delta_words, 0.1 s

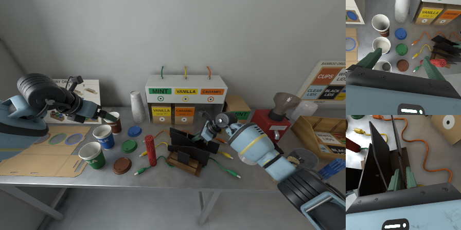R 121 526 471, -51 82 25, 44 0 90, 16. L -286 320 396, 16 82 55, 96 0 -27, 110. Base. Head 1 38. Camera 606, 0 62 79, 100 0 0

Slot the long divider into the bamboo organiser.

R down 1 tipaway 0 close 6 L right 0 B500500500
